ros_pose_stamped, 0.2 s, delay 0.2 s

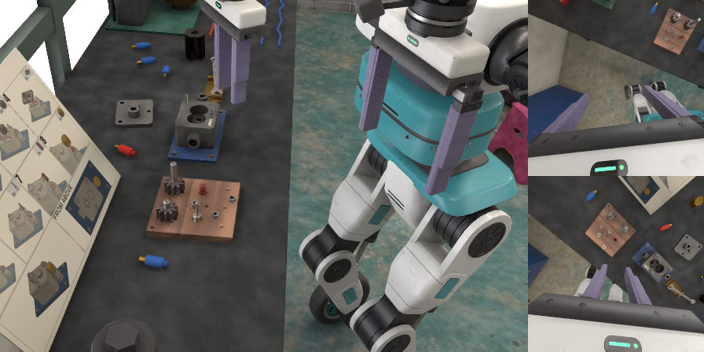R 447 -43 217, 0 0 -100, 8 -100 0, 42. L 372 307 307, 1 0 -100, 0 -100 0, 128. Base. Camera 802 740 727, -37 -68 -63, -90 44 6
right_pose: {position: {x: 0.4471, y: -0.0432, z: 0.2169}, orientation: {x: 0.999, y: 0.038, z: -0.002, w: 0.000}}
right_gripper: {position: 0.0418}
left_pose: {position: {x: 0.3724, y: 0.3070, z: 0.3069}, orientation: {x: 1.000, y: 0.000, z: 0.003, w: 0.002}}
left_gripper: {position: 0.1280}
base: {forward: 0.0000, left: 0.0000, turn_left: 0.000}

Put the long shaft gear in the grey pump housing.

right_pose: {position: {x: 0.5151, y: -0.0499, z: 0.1578}, orientation: {x: 0.997, y: 0.071, z: -0.001, w: 0.002}}
right_gripper: {position: 0.0320}
left_pose: {position: {x: 0.3698, y: 0.3094, z: 0.3050}, orientation: {x: 1.000, y: 0.000, z: 0.000, w: 0.000}}
base: {forward: -0.0001, left: 0.0000, turn_left: 0.000}
